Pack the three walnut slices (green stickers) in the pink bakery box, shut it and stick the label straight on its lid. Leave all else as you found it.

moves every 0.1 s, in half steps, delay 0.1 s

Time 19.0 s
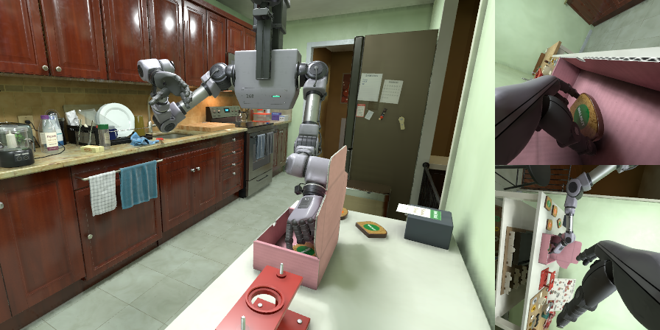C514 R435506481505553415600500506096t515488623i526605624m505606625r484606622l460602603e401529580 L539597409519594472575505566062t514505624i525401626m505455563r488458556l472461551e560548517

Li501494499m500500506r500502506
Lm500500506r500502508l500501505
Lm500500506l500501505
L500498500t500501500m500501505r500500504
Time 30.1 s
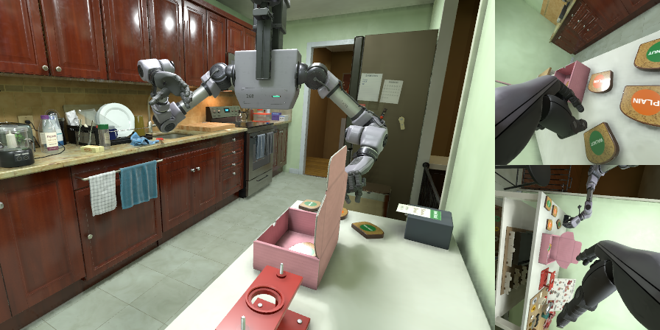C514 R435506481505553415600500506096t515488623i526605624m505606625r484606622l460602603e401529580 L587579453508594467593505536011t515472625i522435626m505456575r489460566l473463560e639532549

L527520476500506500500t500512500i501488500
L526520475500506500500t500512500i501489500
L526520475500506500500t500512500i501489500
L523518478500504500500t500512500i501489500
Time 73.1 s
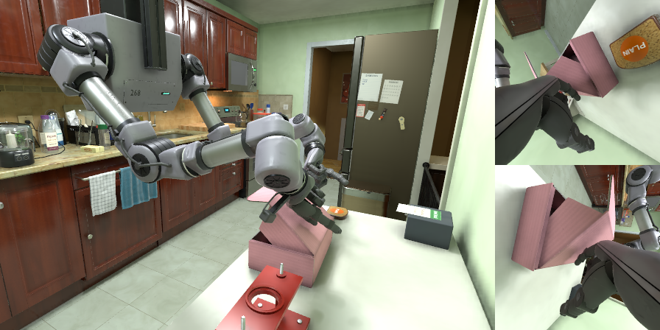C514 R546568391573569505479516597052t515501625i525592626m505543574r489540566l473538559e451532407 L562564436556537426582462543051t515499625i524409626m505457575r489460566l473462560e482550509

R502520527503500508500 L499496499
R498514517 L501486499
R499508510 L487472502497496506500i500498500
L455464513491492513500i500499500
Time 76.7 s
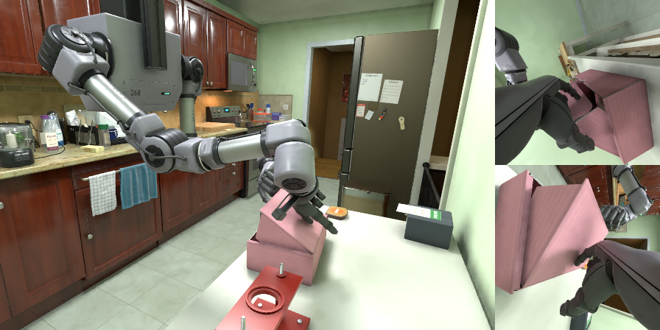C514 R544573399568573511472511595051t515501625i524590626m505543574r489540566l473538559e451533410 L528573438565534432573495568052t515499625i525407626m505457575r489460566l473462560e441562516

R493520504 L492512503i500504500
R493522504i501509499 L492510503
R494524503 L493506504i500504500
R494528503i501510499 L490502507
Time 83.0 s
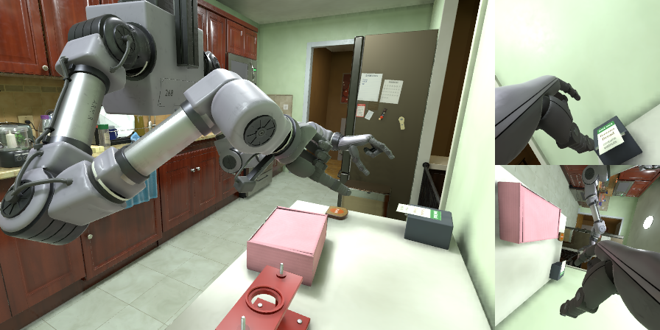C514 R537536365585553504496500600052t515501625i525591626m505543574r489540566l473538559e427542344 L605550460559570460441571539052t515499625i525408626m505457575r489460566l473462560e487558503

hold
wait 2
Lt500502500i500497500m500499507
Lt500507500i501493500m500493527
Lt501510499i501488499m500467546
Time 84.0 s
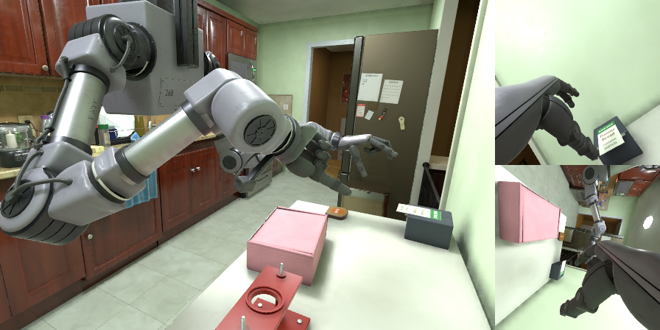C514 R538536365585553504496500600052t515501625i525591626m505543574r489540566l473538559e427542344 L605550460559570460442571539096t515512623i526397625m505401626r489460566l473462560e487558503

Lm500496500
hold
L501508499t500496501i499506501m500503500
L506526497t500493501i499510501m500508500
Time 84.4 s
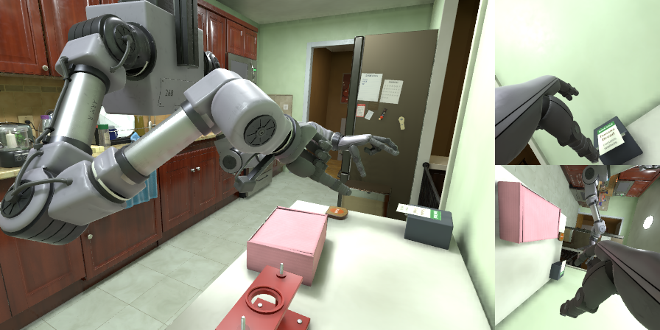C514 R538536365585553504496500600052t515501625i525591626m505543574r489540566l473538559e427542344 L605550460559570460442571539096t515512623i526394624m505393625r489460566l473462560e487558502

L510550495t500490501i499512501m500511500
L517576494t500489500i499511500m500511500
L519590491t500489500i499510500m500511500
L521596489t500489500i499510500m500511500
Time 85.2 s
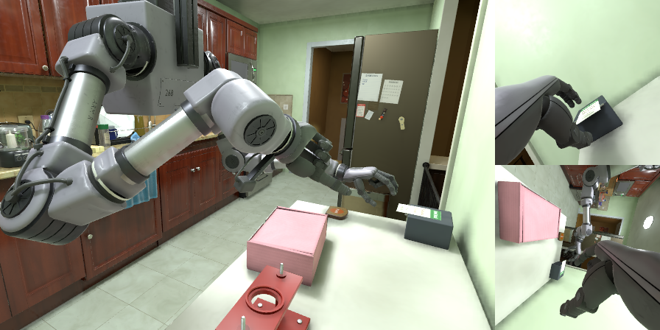C514 R538536365585553504496500600052t515501625i525591626m505543574r489540566l473538559e427542344 L611579457559570460442571539055t516489624i524419625m505419625r489460566l473462560e491557502

hold
Lm500503500l500500499
Lt499500500m500501500
Lt499499500
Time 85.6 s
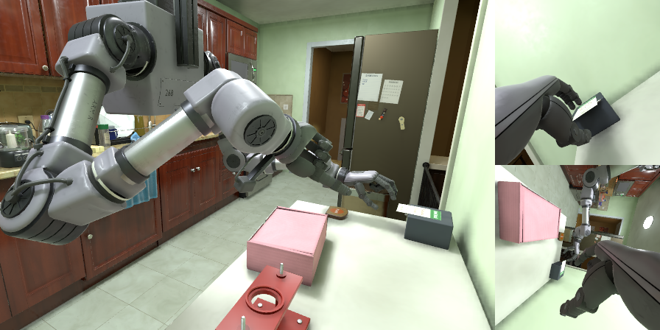C514 R538536365585553504496500600052t515501625i525591626m505543574r489540566l473538559e427542344 L612580457559571461441571539049t515486624i523421625m505422625r489460566l473462559e491557502

Lm500499500
L499498499t500499500l500500501
hold
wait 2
L517502488t500497500i500503500m500503500
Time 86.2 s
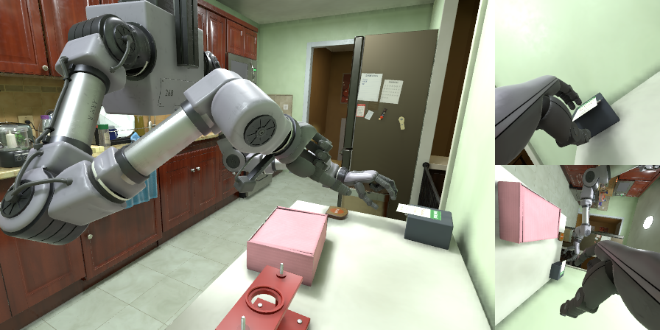C514 R538536365585553504496500600052t515501625i525591626m505543574r489540566l473538559e427542344 L611580457559571461441571539049t515485624i523421625m505422625r489460566l473462560e491557502

L532506478t500495500i500505500m500505500
L540506472i500505500m500505500
L536506476t500496500i499505500m500505500
L532504480t500496500i499505500m500505500
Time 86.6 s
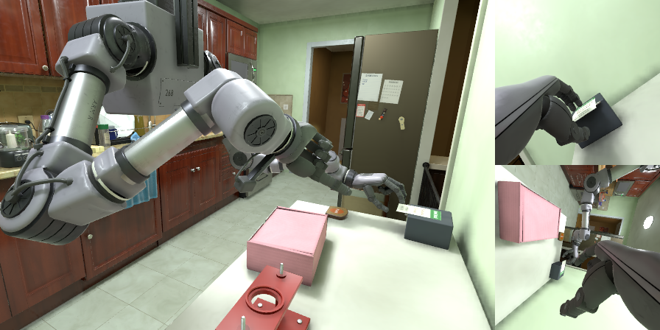C514 R538536365585553504496500600052t515501625i525591626m505543574r489540566l473538559e427542344 L618581452559571460441571539040t515481624i523426625m505426625r489460566l473462560e497554498

L528502482t500496500i499505500m500505500
L517500488t500496500i499506500m500505500
Lt500496500i499506500m500505500
Lt500496500i499506500m500505500
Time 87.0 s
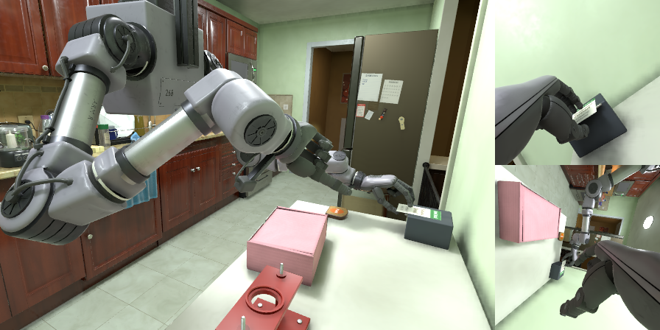C514 R538536365585553504496500600052t515501625i525591626m505543574r489540566l473538559e427542344 L623582449559571461441571539028t515476624i522434626m505433625r489460566l473462560e503550495

Lt500496500i499506500m500505500
Lt500496500i499506500m500505500
Lt500495500i499506500m500505500
Lt500495500i499506500m500505500
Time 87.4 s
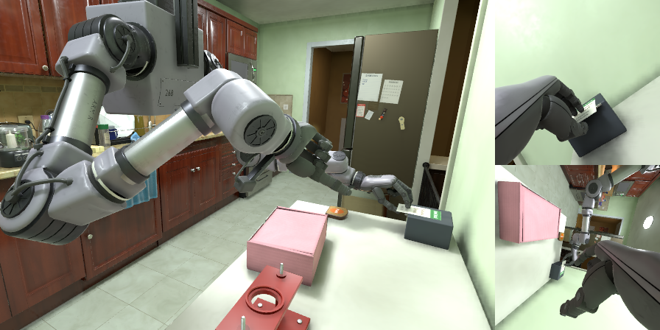C514 R538536365585553504496500600052t515501625i525591626m505543574r489540566l473538559e427542344 L623582449559571461441571540016t515471624i522441626m505439625r489460566l473462560e503550495

Lt500495500i499506500m500505500
Lt500495500i499507500m500505500
Lt500495500m500505500
Lt500494500i500502499m500506500
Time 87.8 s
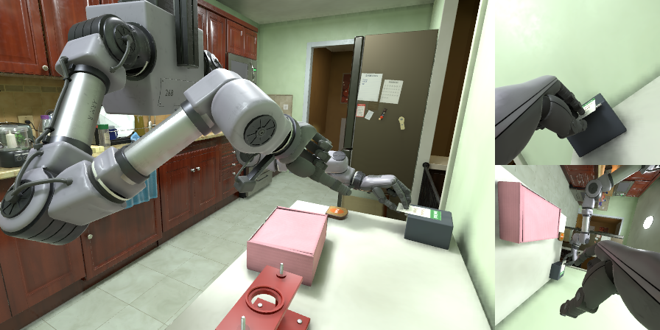C514 R537536365585553504496500600052t515501625i525591626m505543574r489540566l473538559e427542344 L623582449559571461441571539008t515468625i521446627m505444626r489460566l473462560e503550495

Lt500496499i500505498m500502499
L501502499t501491498i499507498m500503498r500500499l500500498
L501500499t501490497m500504497r500500497
L500498500m500503498l500500497
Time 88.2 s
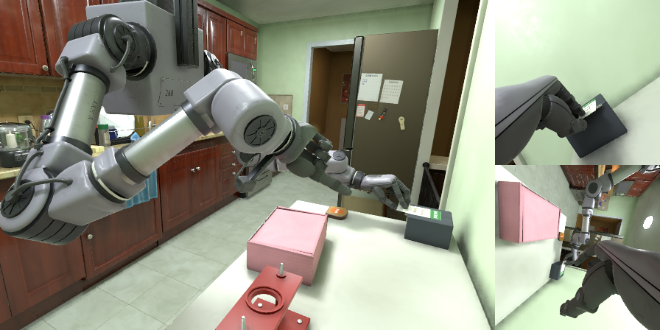C514 R538536365585553504496500600052t515501625i525591626m505543574r489540566l473538559e427542344 L623581449559571460441571539004t515466625i521448626m505447625r489460565l473462559e503550495

L501496499r500500497
L500496500t501494498i499507497r500500497l500500498
L500492500t501496499l500500498
L500488500r500500497l500500498
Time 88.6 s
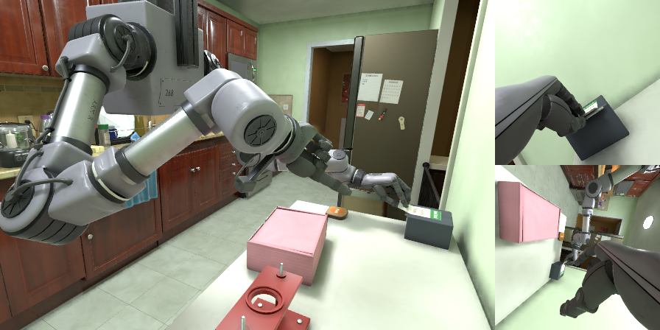C514 R538536365585553504496500600052t515501625i525591626m505543574r489540566l473538559e427542344 L623580449559571460441571539000t515462624i521448626m505448624r489460561l473462556e503550495

L499480501
L499470501t500495499m500501500r500499498l500500498
L500456500i500503499l500499498
L500440500r500499499
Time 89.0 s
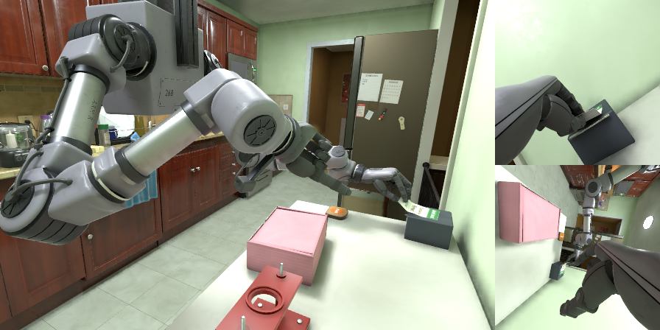C514 R537536365585553504496500600052t515501625i525591626m505543574r489540566l473538559e427542344 L623574449558571461441571540000t515462624i521451625m505448624r488459559l473462554e502550495

L500426500m500502499r500499499l500499499
L500420500i500504499m500503499r500499499l500499499
L500430500
L500448500
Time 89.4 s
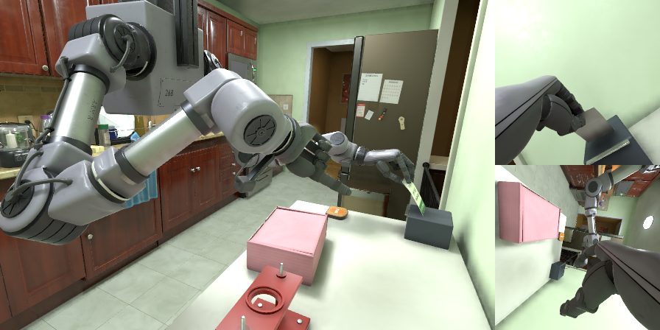C514 R538536365585553504496500600052t515501625i525591626m505543574r489540566l473538559e427542344 L623558449559571461441571540000t515462624i521451625m505449624r488458558l473461553e502550493

L500472500t501494498i500505498
L501490499
hold
L500500500
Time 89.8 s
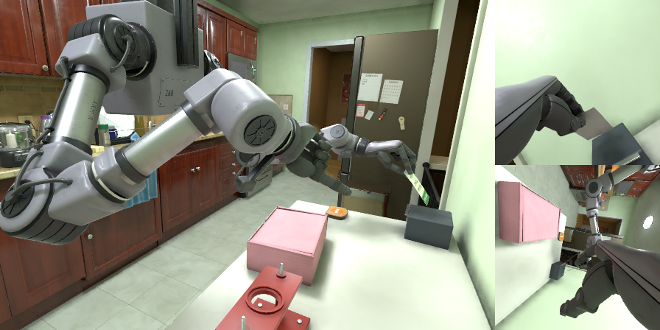C514 R538536365585553504496500600052t515501625i525591626m505543574r489540566l473538559e427542344 L623553449559571461441571540000t515462624i521451625m505449624r488458557l472461552e503550492

hold
Li500503499m500503499 B498495499
B494485497
B490474494
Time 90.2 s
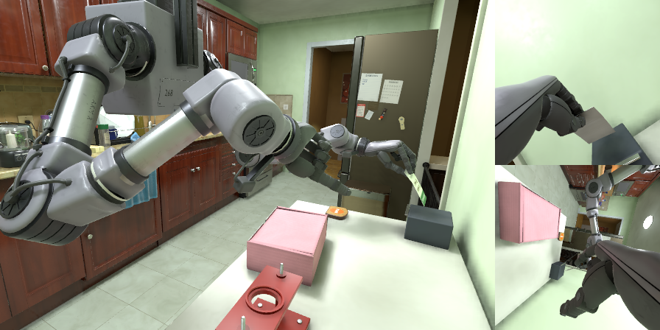C514 R537536364585553504496500600052t515501625i525591626m505543574r489540566l473538559e426542343 L622553448559571461441571540000t515462624i521451625m505450624r488458557l472461552e502550492

B487464492
B484454490
B482447488
B480443487
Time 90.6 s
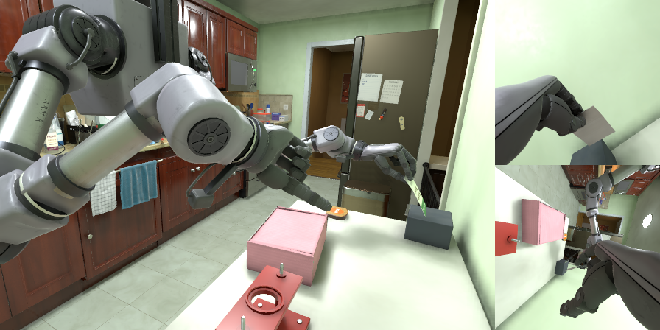C514 R523536346585553501499500600052t515501625i525591626m505543574r489540566l473538559e414542330 L610553428557571459442571541000t515462624i521451625m505450624r488458557l472461552e493550477

B479440487
B479441487
B479442487
B481446488
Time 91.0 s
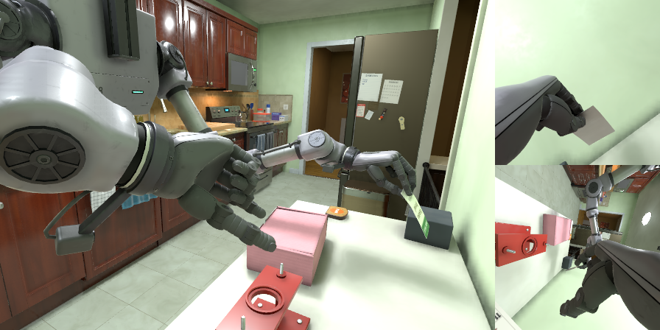C514 R499536317585553497503500600052t515501625i525591626m505543574r489540566l473538559e387542305 L590553395555571456444571544000t515462624i521451625m505450624r488458557l472461552e473550447

B483453490
B486461491
B490470493
B494481496
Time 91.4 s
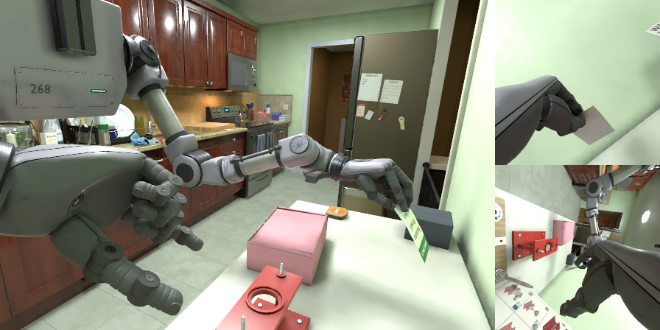C514 R484536302585553495506500600052t515501625i525591626m505543574r489540566l473538559e374542293 L577553377554571455445571545000t515462624i521451625m505450624r488458557l472461552e464550433

B497492498
hold
hold
hold
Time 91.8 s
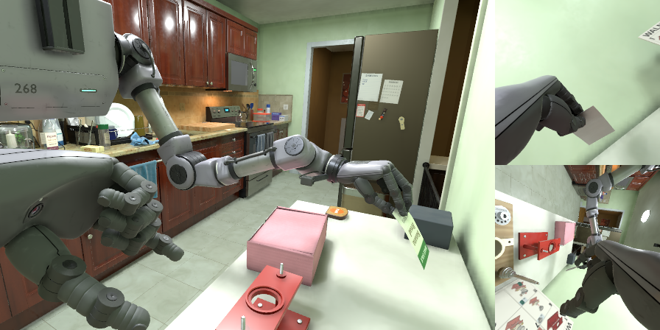C514 R482536299585553495506500600052t515501625i525591626m505543574r489540566l473538559e369542289 L575553374554571455446571546000t515462624i521451625m505450624r488458557l472461552e460550429

hold
hold
hold
L482500516500496500500
L462500533500494500500
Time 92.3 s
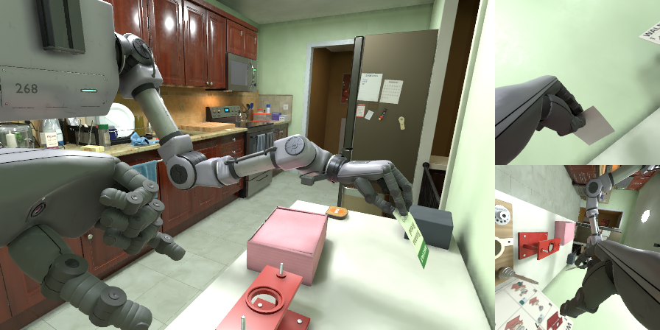C514 R481536299585553495506500600052t515501625i525591626m505543574r489540566l473538559e369542289 L575553373554571455446571546000t515462624i521451625m505450624r488458557l472461552e460550429

L444504546500492500500
L438502555500488500500
L434500559500488500500
L431500559500488500500
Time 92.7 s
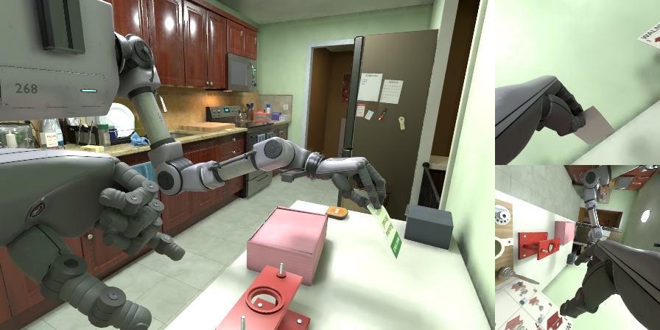C514 R481536299585553495506500600052t515501625i525591626m505543574r489540566l473538559e369542289 L564553383557571458443571542000t515462624i521451625m505450624r488458557l472461552e448556434

L430502561500488500500
L431502559500488500500
L434502559500488500500
L433502560500488500500
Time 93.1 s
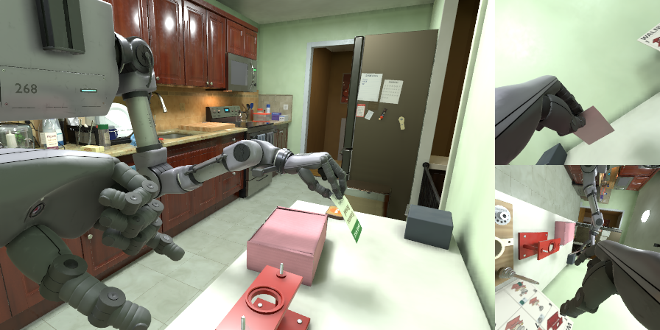C514 R481536299585553495506500600052t515501625i525591626m505543574r489540566l473538559e369542289 L547553398561571465439571535000t515462624i521451625m505450624r488458557l472461552e427562445

L433502558500488500500
L434500556500488500500
L446500546500490500500t500494498m500503498
L463500534500494500500
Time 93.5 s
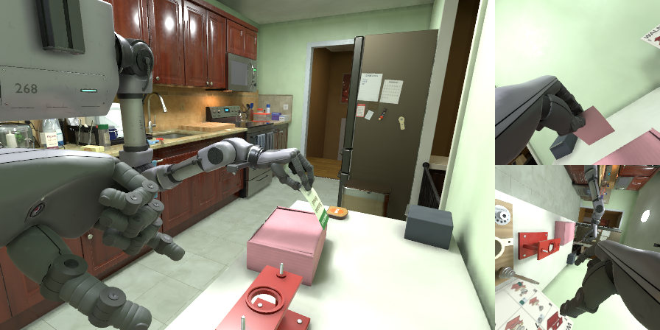C514 R481536299585553495506500600052t515501625i525591626m505543574r489540566l473538559e369542289 L534553410564571470436571530000t515462624i521451625m505450624r488458557l472461552e415562452

L481500518500496500500
L495502506
hold
hold
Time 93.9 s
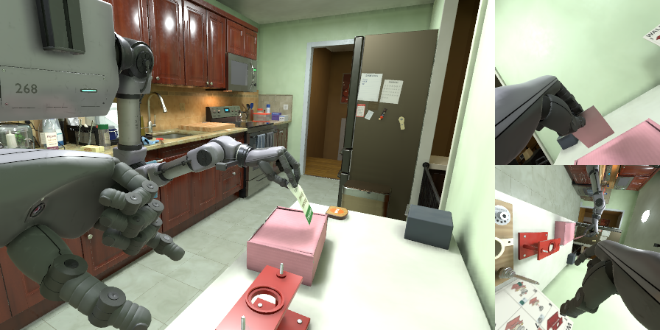C514 R481536299585553495506500600052t515501625i525591626m505543574r489540566l473538559e369542289 L529553414565571472435571528000t515462624i521451625m505451624r488458557l472461552e409562456

hold
hold
hold
L501500501
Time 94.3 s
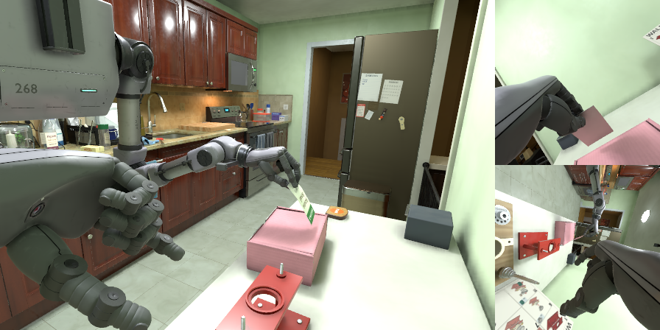C514 R481536299585553495506500600052t515501625i525591626m505543574r489540566l473538559e369542289 L529553414565571472435571528000t515462624i521451625m505451624r488458557l472461552e409562456

hold
hold
hold
L496524502497506500500
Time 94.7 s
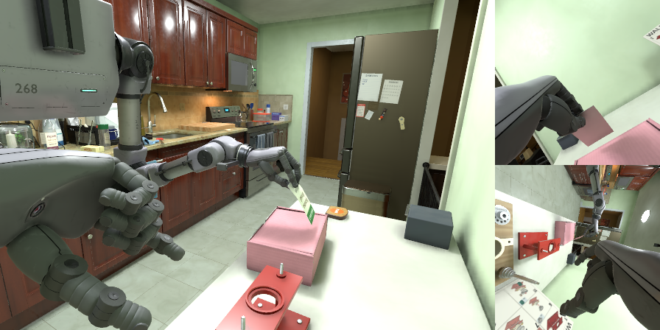C514 R481536299585553495506500600052t515501625i525591626m505543574r489540566l473538559e369542289 L529553414565571472435571528000t515462624i521451625m505451624r488458557l472461552e409562456

L490546505496510502500
L483556509497508503500
L482554508496506502500
L482550508
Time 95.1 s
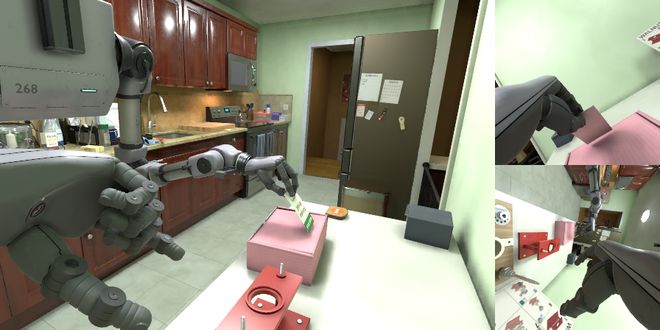C514 R481536299585553495506500600052t515501625i525591626m505543574r489540566l473538559e369542289 L527563415562571466436571530000t515464624i521450625m505450624r488458557l472461552e405560464

L483540509t501493498i500506498m500501500
L485534508503500503500
L487532505503500506500
L493526502505500510500i500504498
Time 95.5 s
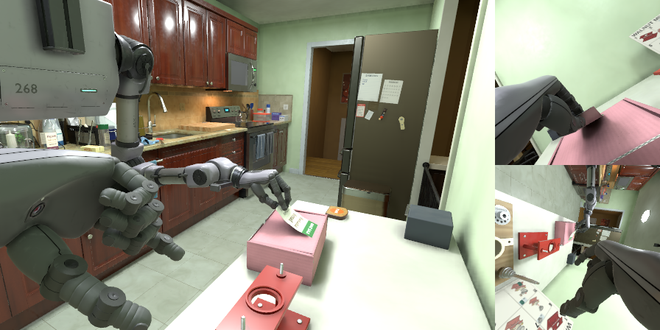C514 R481536299585553495506500600052t515501625i525591626m505543574r489540566l473538559e369542289 L523572417561572466435570531000t514463624i520452625m505450624r488458557l472461552e401559465

L497518500505500513500
L500510500503500508500
hold
Li500501500
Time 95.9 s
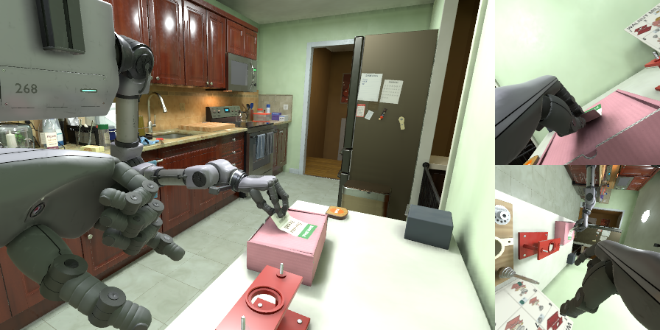C514 R481536299585553495506500600052t515501625i525591626m505543574r489540566l473538559e369542289 L522575417556576468431565532000t514464624i520453624m505450624r488458557l472461552e402559465

hold
hold
L500498500499494501500
L501498499497488503500
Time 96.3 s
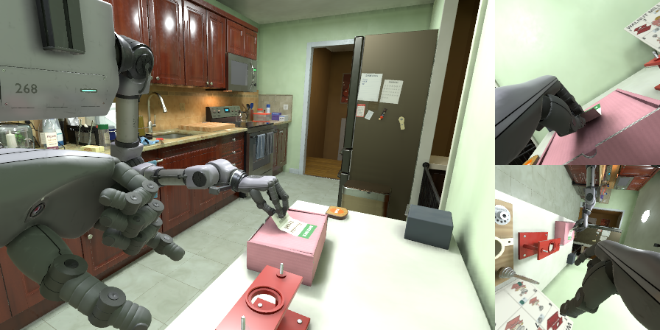C514 R481536299585553495506500600052t515501625i525591626m505543574r489540566l473538559e369542289 L522575417556576468431564532000t514463624i520452625m505450624r488458557l472461552e402559464

L500500497496484502500
L500500497496484502500t502493498i500503499m500503498
L500500497496486502500
L500500497497488500500
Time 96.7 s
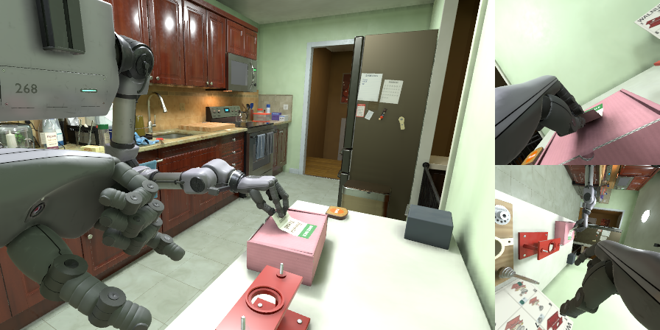C514 R481536299585553495506500600052t515501625i525591626m505543574r489540566l473538559e369542289 L523575417558576472426564522000t514463624i520452625m505449625r488458557l472461552e399560456

L499500499499492501500
hold
Li500502499m500505497
hold
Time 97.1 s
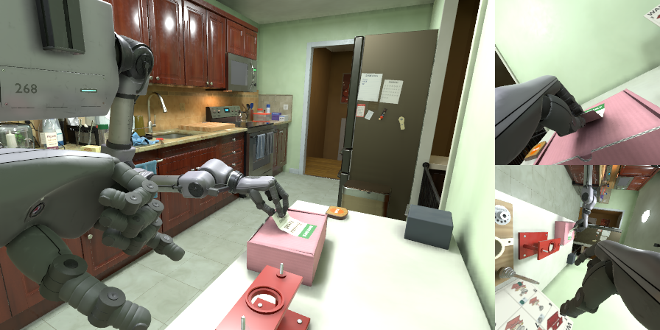C514 R481536299585553495506500600052t515501625i525591626m505543574r489540566l473538559e369542289 L522575417559577474425564518000t514463624i520452625m505449625r488458557l472461552e398560454

hold
L498500496
L497500492i500499500
L495500487
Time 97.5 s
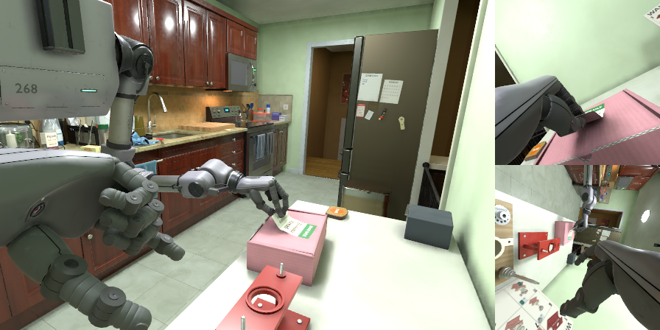C514 R481536299585553495506500600052t515501625i525591626m505543574r489540566l473538559e369542289 L522575417559577474425564518000t514464624i520454624m505449624r488458557l472461552e398560452

L495500487
hold
hold
L500500500
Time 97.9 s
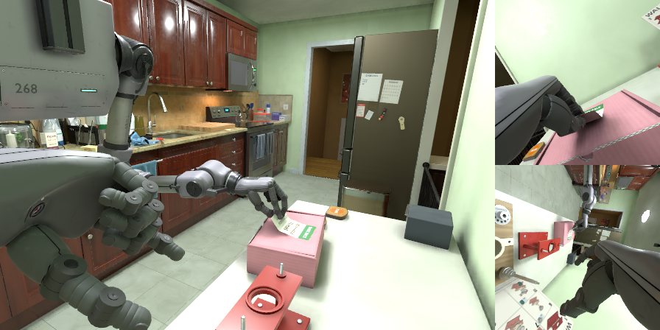C514 R481536299585553495506500600052t515501625i525591626m505543574r489540566l473538559e369542289 L521575415559577474425564518000t514464624i520453624m505449624r488458557l472461552e397560450

hold
L501498499
L510490495
L519478491
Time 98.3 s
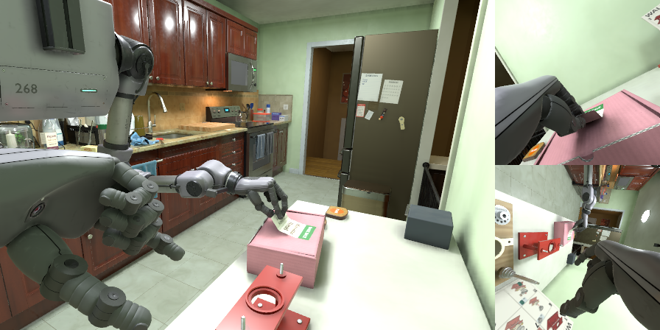C514 R481536299585553495506500600052t515501625i525591626m505543574r489540566l473538559e369542289 L522574414559577474425564518000t514464624i520453624m505449624r488458557l472461552e398560449

L526474486
L528476485
L528480485
L525482488
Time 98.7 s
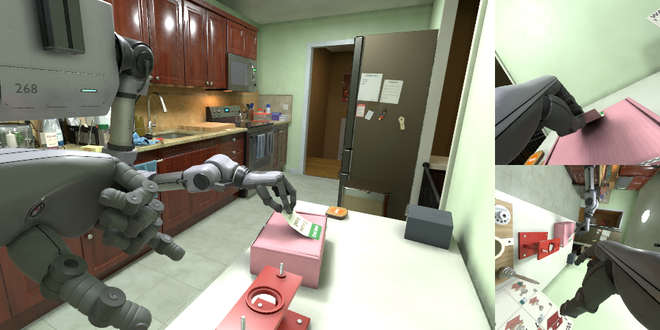C514 R481536299585553495506500600052t515501625i525591626m505543574r489540566l473538559e369542289 L527569412559577474425564518000t514464624i520453624m505450623r488458557l472461552e403561447

L519482491
L511484494
L507486496
L507486496
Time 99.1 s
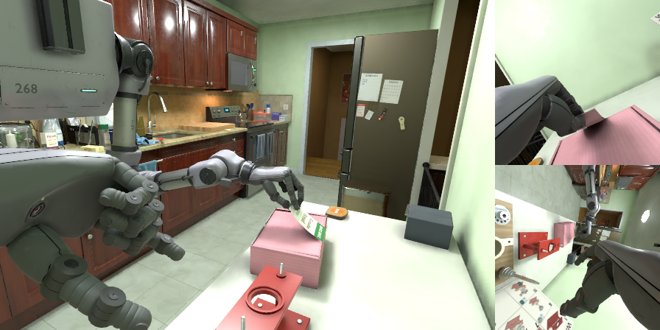C514 R481536299585553495506500600052t515501625i525591626m505543574r489540566l473538559e369542289 L531565409559577474425564518000t514464624i520453624m505450623r488458557l472461552e408562444

L506486497
L506484497
L506486497
L506488497
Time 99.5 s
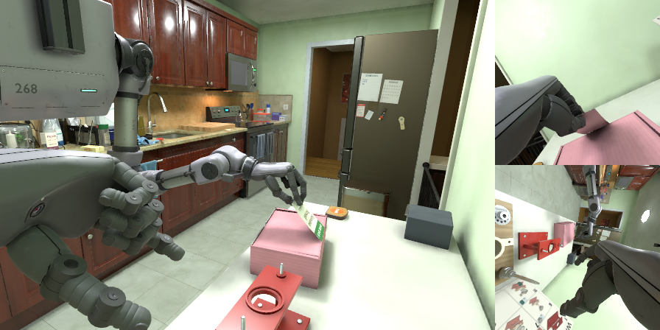C514 R481536299585553495506500600052t515501625i525591626m505543574r489540566l473538559e369542289 L533562409559577474425564518000t514464624i520453624m505450623r488458557l472461552e410562442

L503494500
hold
hold
hold
L496492502499500499500
